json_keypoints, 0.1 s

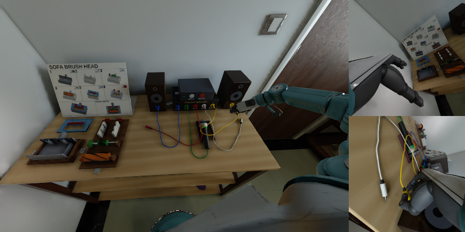R 470 -562 34, 41 -13 -90, 31 95 0, 3, tips 19 33 106, 18 59 108, 6 44 63. L 418 379 418, 0 0 -100, -100 0 0, 96, tips 15 12 123, 21 -106 124, 4 -106 125. Base. Head -23 47. Camera 161 -31 531, 63 -27 -73, -39 -92 0
{"right": {"points": [420.7, -546.4, 141.9, 466.6, -573.2, 33.7, 473.7, -551.1, 33.8], "thumb": [18.6, 33.3, 106.5], "index": [18.3, 58.5, 108.0], "middle": [6.4, 44.4, 63.0]}, "left": {"points": [417.8, 379.1, 538.2, 360.1, 379.2, 418.1, 476.1, 379.1, 418.4], "thumb": [15.2, 12.0, 123.1], "index": [21.2, -105.6, 124.2], "middle": [4.1, -106.2, 125.3]}, "base": [0.0, 0.0, 0.000], "head": [-0.405, 0.821]}

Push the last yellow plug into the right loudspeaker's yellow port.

{"right": {"points": [425.4, -548.3, 142.9, 471.7, -573.7, 34.7, 477.8, -554.6, 34.7], "thumb": [19.1, 43.1, 100.7], "index": [20.9, 47.9, 102.1], "middle": [6.4, 44.4, 62.9]}, "left": {"points": [417.9, 379.4, 538.1, 360.2, 379.5, 417.9, 476.2, 379.4, 418.2]}, "base": [0.0, -0.1, 0.000], "head": [-0.402, 0.820]}
